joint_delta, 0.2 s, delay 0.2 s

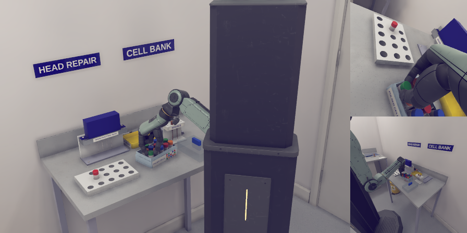R joints -58 -2 114 26 -84 -41, 221 420 70, 0 2 -100, -22 98 2, 8, tips 20 37 148, 21 74 150, 9 54 76, -13 52 67. Torso joints 697. Base. Camera -1081 -27 821, 89 23 -40, 23 -97 -4

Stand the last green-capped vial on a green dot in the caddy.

R502498500503503504503t500498500i500502500m500499501r500500500 B500500500
